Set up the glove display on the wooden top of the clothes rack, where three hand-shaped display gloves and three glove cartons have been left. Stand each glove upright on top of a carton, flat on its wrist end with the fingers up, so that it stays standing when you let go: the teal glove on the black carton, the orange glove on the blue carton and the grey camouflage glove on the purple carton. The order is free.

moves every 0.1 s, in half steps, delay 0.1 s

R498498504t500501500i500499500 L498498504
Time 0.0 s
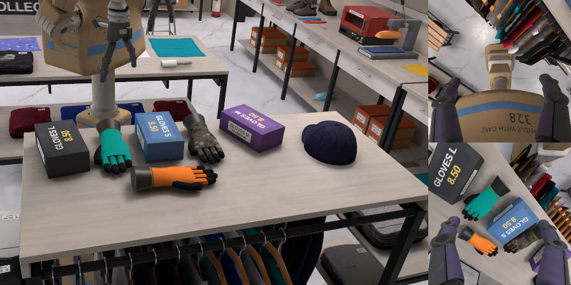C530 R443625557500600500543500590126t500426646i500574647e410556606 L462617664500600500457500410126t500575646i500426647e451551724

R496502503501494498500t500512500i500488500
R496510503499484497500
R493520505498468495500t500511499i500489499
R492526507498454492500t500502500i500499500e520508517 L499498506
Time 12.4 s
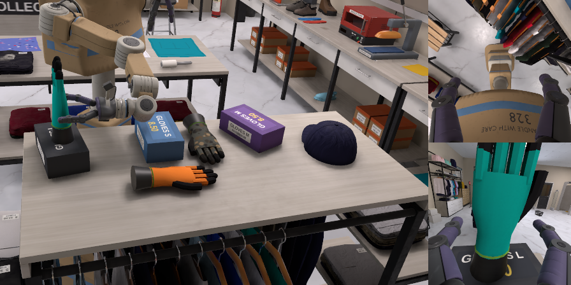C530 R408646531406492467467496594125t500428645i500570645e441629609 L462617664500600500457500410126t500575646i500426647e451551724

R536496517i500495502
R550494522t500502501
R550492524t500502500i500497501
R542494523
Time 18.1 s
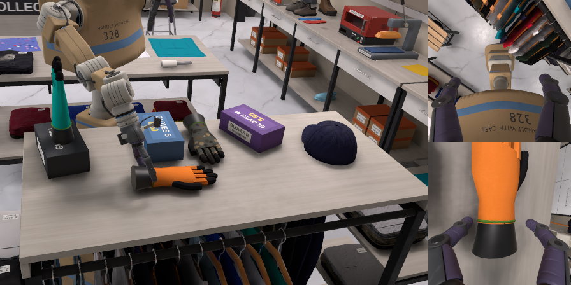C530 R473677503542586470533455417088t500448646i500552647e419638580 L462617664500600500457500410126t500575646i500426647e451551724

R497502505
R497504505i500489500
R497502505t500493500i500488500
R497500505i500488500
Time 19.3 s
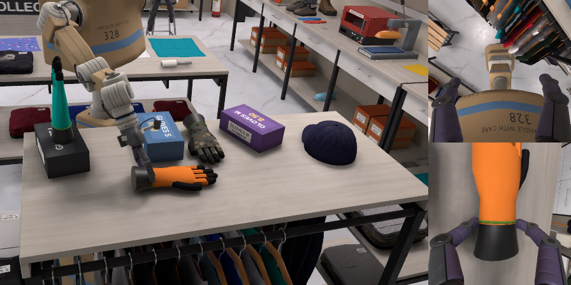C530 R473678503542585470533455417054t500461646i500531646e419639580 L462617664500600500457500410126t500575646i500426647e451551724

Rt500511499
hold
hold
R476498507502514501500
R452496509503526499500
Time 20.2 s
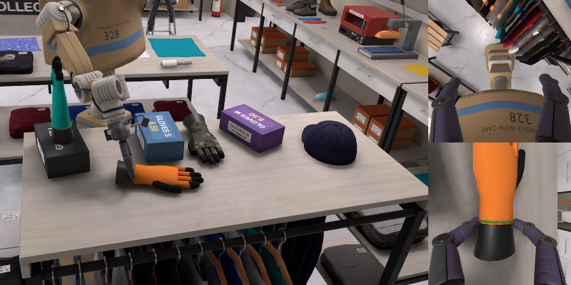C530 R459678506534585460509455411048t500463646i500527646e414651584 L462617664500600500457500410126t500575646i500426647e451551724

R446496546500528500500
R458498541503520499500
R477498526503512499500
hold
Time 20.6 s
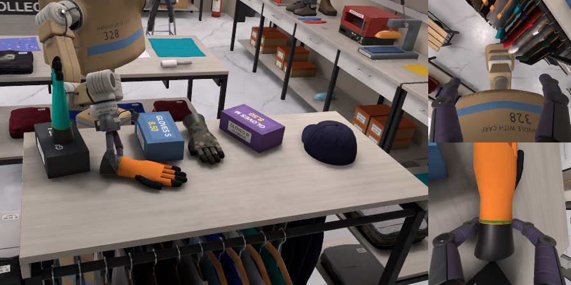C530 R449678515527585455493455411046t500464646i500526646e400661582 L462617664500600500457500410126t500575646i500426647e451551724

hold
R498496504
Rt500509499i500487497
R498492504t500503499i500496499
R498488504t500499500i500502500
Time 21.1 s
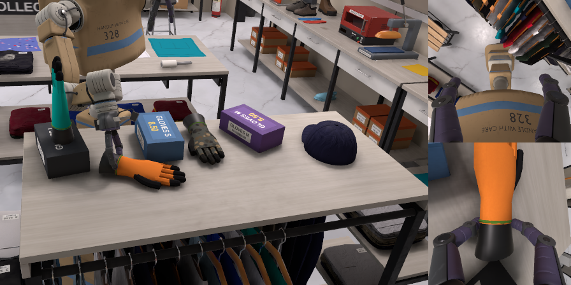C530 R449678515527585455492455411044t500464646i500525646e399661582 L462617664500600500457500410126t500575646i500426647e451551724

R498486504t500496500i500504500
R497486505t500495500i500506500
R497488505t500483500i500521500
R497490505t500473499i500527501
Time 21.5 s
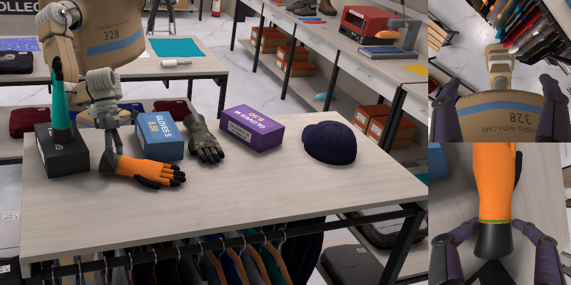C530 R449677515526585455492455411052t500460646i500529646e398660581 L462617664500600500457500410126t500575646i500426647e451551724

Rt500474498i500523500
R497492505t500485498
R495484509t500498499
R492474514t500503500
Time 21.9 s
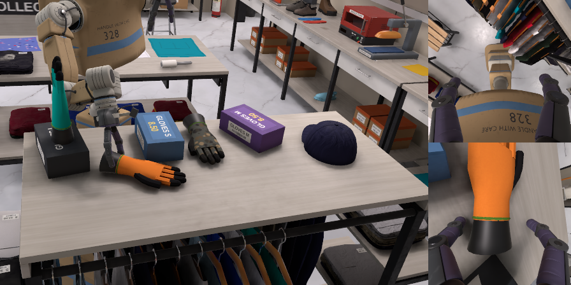C530 R448676515527585455492455411104t500434645i500554647e398660580 L462617664500600500457500410126t500575646i500426647e451551724

R489458521t500509501
R486446526t500508501e478472468
R487444525e483474473
R488450523e499496497
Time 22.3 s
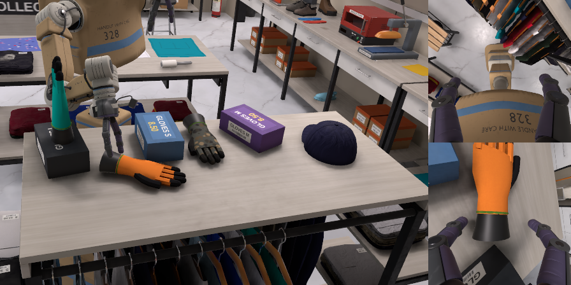C530 R447668519526585454492455411099t500440646i500556647e393656575 L462617664500600500457500410126t500575646i500426647e451551724

R492468514e510510510
R496488507e510506507
R498496504
hold
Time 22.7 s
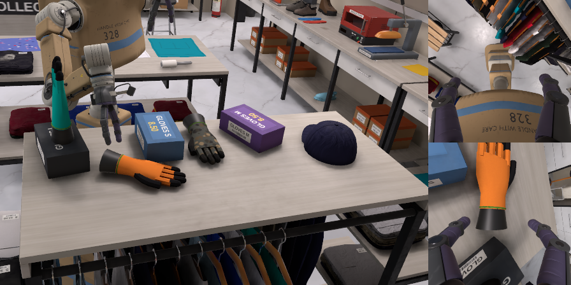C530 R445662521526585455492455411096t500443646i500556647e393656575 L462617664500600500457500410126t500575646i500426647e451551724

hold
hold
Rt500498500i500502500
R502492505498502499500
R517478507495512493500i500502500
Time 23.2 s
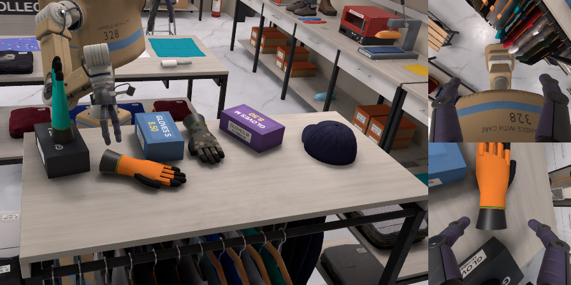C530 R445662521527585455492455411097t500442646i500556647e393656575 L462617664500600500457500410126t500575646i500426647e451551724

R538464509492522485500
R570454517496532478500
R599450527502538474500
R612456541510542473500
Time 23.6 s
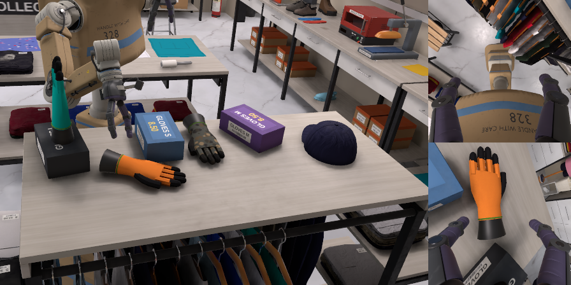C530 R454656522527581448474454415100t500441646i500558647e396652574 L462617664500600500457500410126t500575646i500426647e451551724

R609470555518542475500
R603480570526544477500
R596490580533544481500
R586502589537546486500
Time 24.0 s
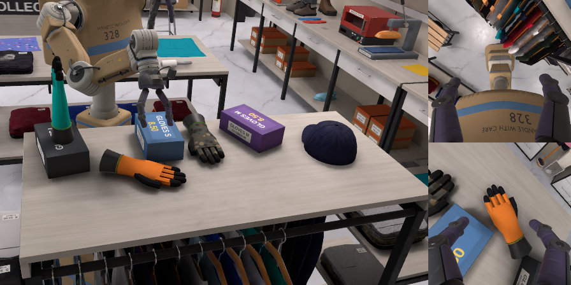C530 R477650532524583450441471425100t500441646i500558647e415640578 L462617664500600500457500410126t500575646i500426647e451551724

R577510593538544488500
R569520596540542492500
R561528594542542493500
R548538589542540497500
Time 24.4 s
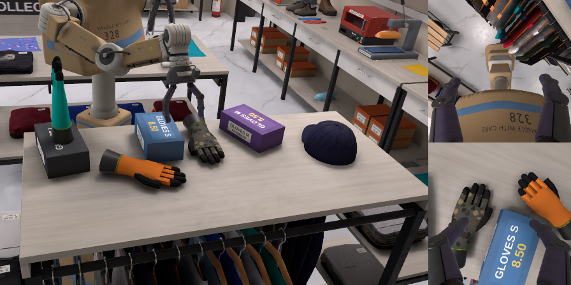C530 R495653551517593468417496445100t500441646i500558647e434627593 L462617664500600500457500410126t500575646i500426647e451551724

R539546584538534502500
R526546566524520501500
R516540542510508498500
R504524518504502497500
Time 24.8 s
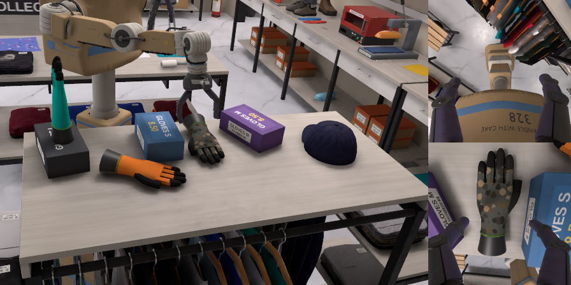C530 R505663567511599490406507467100t500441646i500558647e441614605 L462617664500600500457500410126t500575646i500426647e451551724

R496506507
hold
hold
hold
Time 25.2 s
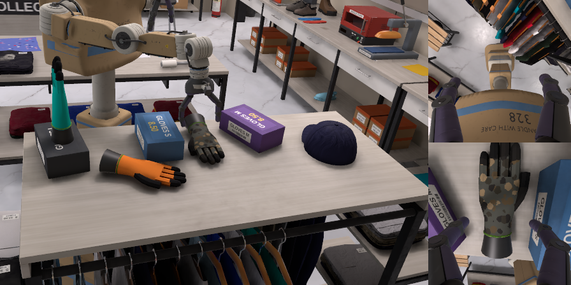C530 R506666569511599491406508468100t500441646i500558647e441615606 L462617664500600500457500410126t500575646i500426647e451551724

hold
R493498505
R490498506
hold
hold
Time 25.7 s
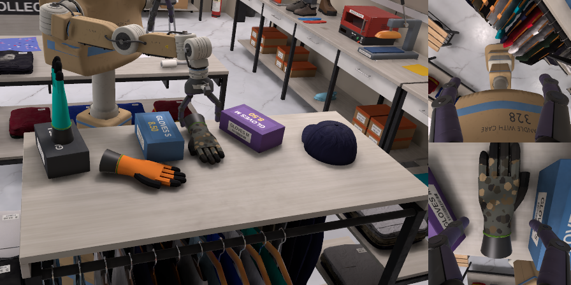C530 R505666569512599491406508468100t500441646i500558647e441616606 L462617664500600500457500410126t500575646i500426647e451551724

R494520503
R496542503
R498548504
R498546504
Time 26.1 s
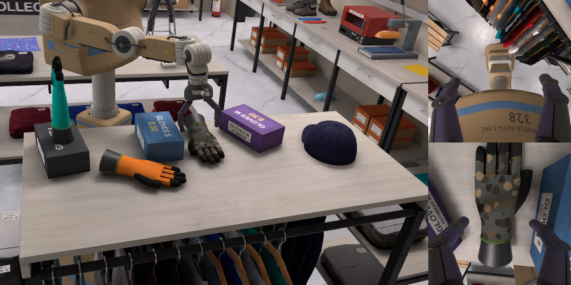C530 R506672569511599491406508468100t500441646i500558647e441618606 L462617664500600500457500410126t500575646i500426647e451551724

R499536502
R497524501
R496510503
hold
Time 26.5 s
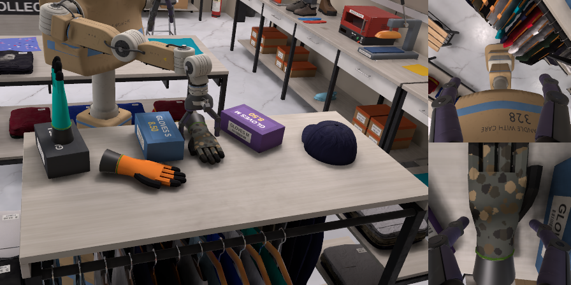C530 R506680568511599491406508468100t500441646i500558647e441621606 L462617664500600500457500410126t500575646i500426647e451551724

R493496505
hold
hold
hold
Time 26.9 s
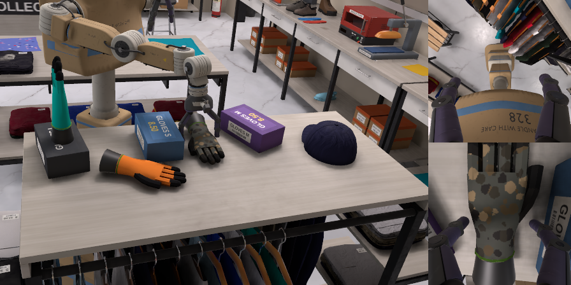C530 R506680568512599491406508468100t500441646i500558647e441621606 L462617664500600500457500410126t500575646i500426647e451551724

hold
Rt500507500i500495500
hold
Rt500505500i500495500
Rt500498500i500495500
Rt500497500i500495500
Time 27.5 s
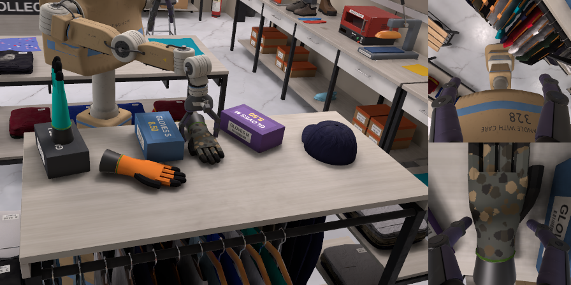C530 R507680568512599491406508468091t500446646i500553647e441621606 L462617664500600500457500410126t500575646i500426647e451551724

Ri500495500
Ri500495500
Rt500502500i500499500
Rt500509501i500491500
Rt500517501i500479499
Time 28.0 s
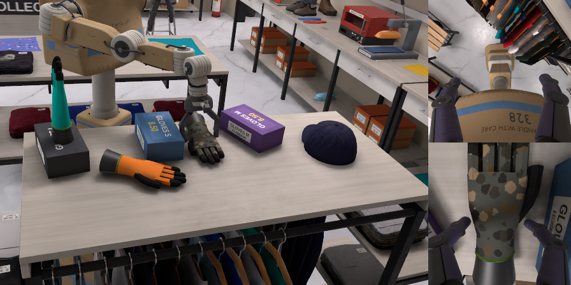C530 R506680568512599491406508468088t500444646i500549646e441621606 L462617664500600500457500410126t500575646i500426647e451551724

Rt500524499i500467495
Rt500524498i500464494
Rt500525498i500463493
Rt500525497
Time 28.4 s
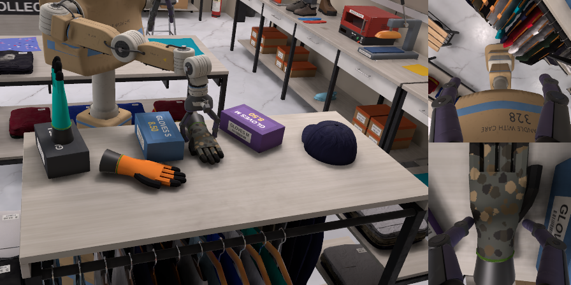C530 R507680568512599491406508468079t500450646i500545647e441621606 L462617664500600500457500410126t500575646i500426647e451551724

hold
hold
hold
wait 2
R494494508
